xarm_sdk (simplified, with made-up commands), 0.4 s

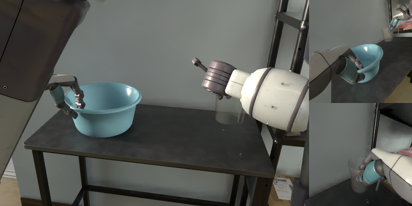R 712 18 128, 60 14 -79, 59 -75 31, 4, tips 22 44 154, 30 66 155, 6 70 155. L 513 503 109, 17 -34 -92, -90 31 -29, 9, tips 21 -39 153, 30 -66 155, 6 -72 155. Camera -250 130 502, 90 14 -41, 16 -99 2
right.set_servo_cartesian([711.9, 18.5, 128.1, 158.3, -31.7, 50.1])
right.set_gripper_position(28)
right.move_thumb(21.7, 43.8, 153.7)
right.move_index(29.6, 66.2, 155.4)
right.move_middle(6.1, 70.1, 154.9)
left.set_servo_cartesian([513.4, 502.9, 108.5, -162.7, -14.8, -113.7])
left.set_gripper_position(65)
left.move_thumb(21.4, -39.5, 153.4)
left.move_index(29.5, -65.9, 154.6)
left.move_middle(6.1, -71.9, 154.6)

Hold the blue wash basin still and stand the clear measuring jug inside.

right.set_servo_cartesian([712.3, 18.3, 125.4, 158.3, -31.7, 50.0])
right.set_gripper_position(3)
right.move_thumb(22.8, 59.1, 148.6)
right.move_index(29.2, 54.0, 150.6)
right.move_middle(6.0, 64.8, 152.5)
left.set_servo_cartesian([514.8, 502.6, 102.6, -162.7, -14.7, -113.7])
left.set_gripper_position(1)
left.move_thumb(21.4, -47.5, 153.0)
left.move_index(30.1, -63.6, 154.1)
left.move_middle(6.1, -65.4, 154.7)
